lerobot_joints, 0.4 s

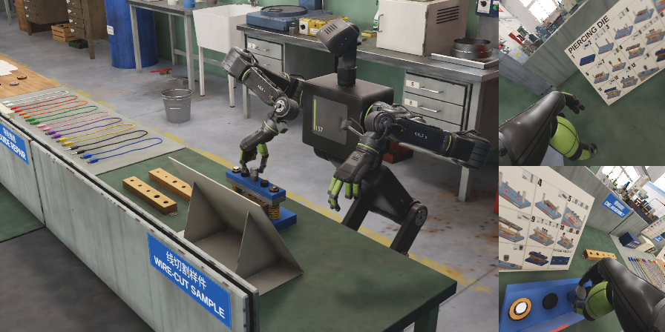R joints 122 5 -108 103 89 -93 129, 440 3 168, 1 0 -100, 79 -61 1, 17, tips 14 23 125, 15 66 125, 6 45 63, -10 43 56, -22 41 51. L joints 97 84 -74 114 81 -79 30, 439 396 209, 0 0 -100, -100 -1 0, 68, tips 15 -5 124, 24 -88 126, 6 -89 125, -10 -40 66, -21 -39 59. Torso joints 369. Base. Camera 1504 1344 939, -56 -72 -41, -78 63 -3
{"right_j1.pos": 122.0, "right_j2.pos": 5.1, "right_j3.pos": -108.1, "right_j4.pos": 102.5, "right_j5.pos": 89.1, "right_j6.pos": -93.4, "right_j7.pos": 129.2, "right_grip.pos": 18, "right_thumb_x.pos": 14.3, "right_thumb_y.pos": 23.3, "right_thumb_z.pos": 124.5, "right_index_x.pos": 15.4, "right_index_y.pos": 66.5, "right_index_z.pos": 125.0, "right_middle_x.pos": 6.5, "right_middle_y.pos": 44.7, "right_middle_z.pos": 62.9, "right_ring_x.pos": -9.9, "right_ring_y.pos": 42.5, "right_ring_z.pos": 55.8, "right_little_x.pos": -22.2, "right_little_y.pos": 41.4, "right_little_z.pos": 50.8, "left_j1.pos": 97.0, "left_j2.pos": 84.0, "left_j3.pos": -73.7, "left_j4.pos": 113.6, "left_j5.pos": 81.3, "left_j6.pos": -79.2, "left_j7.pos": 30.5, "left_grip.pos": 71, "left_thumb_x.pos": 15.4, "left_thumb_y.pos": -5.3, "left_thumb_z.pos": 124.1, "left_index_x.pos": 23.6, "left_index_y.pos": -88.4, "left_index_z.pos": 125.5, "left_middle_x.pos": 6.1, "left_middle_y.pos": -88.8, "left_middle_z.pos": 125.4, "left_ring_x.pos": -10.0, "left_ring_y.pos": -40.0, "left_ring_z.pos": 66.0, "left_little_x.pos": -21.2, "left_little_y.pos": -39.2, "left_little_z.pos": 59.5, "t1.pos": 368.7, "forward.pos": 0.0, "left.pos": 0.0, "turn_left.pos": 0.0}

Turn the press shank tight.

{"right_j1.pos": 119.5, "right_j2.pos": 22.0, "right_j3.pos": -106.2, "right_j4.pos": 115.8, "right_j5.pos": 74.9, "right_j6.pos": -68.6, "right_j7.pos": 87.6, "right_grip.pos": 21, "right_thumb_x.pos": 15.2, "right_thumb_y.pos": 22.3, "right_thumb_z.pos": 124.5, "right_index_x.pos": 15.5, "right_index_y.pos": 70.7, "right_index_z.pos": 125.0, "right_middle_x.pos": 6.5, "right_middle_y.pos": 43.4, "right_middle_z.pos": 72.8, "right_ring_x.pos": -9.9, "right_ring_y.pos": 40.5, "right_ring_z.pos": 63.5, "right_little_x.pos": -21.0, "right_little_y.pos": 39.1, "right_little_z.pos": 57.4, "left_j1.pos": 96.9, "left_j2.pos": 84.1, "left_j3.pos": -73.8, "left_j4.pos": 113.5, "left_j5.pos": 81.3, "left_j6.pos": -79.0, "left_j7.pos": 30.3, "left_grip.pos": 71, "left_thumb_x.pos": 15.4, "left_thumb_y.pos": -4.7, "left_thumb_z.pos": 124.0, "left_index_x.pos": 23.5, "left_index_y.pos": -89.0, "left_index_z.pos": 125.4, "left_middle_x.pos": 6.1, "left_middle_y.pos": -88.6, "left_middle_z.pos": 125.4, "left_ring_x.pos": -10.1, "left_ring_y.pos": -40.1, "left_ring_z.pos": 65.6, "left_little_x.pos": -21.3, "left_little_y.pos": -39.3, "left_little_z.pos": 59.5, "t1.pos": 369.1, "forward.pos": 0.0, "left.pos": 0.1, "turn_left.pos": 0.0}
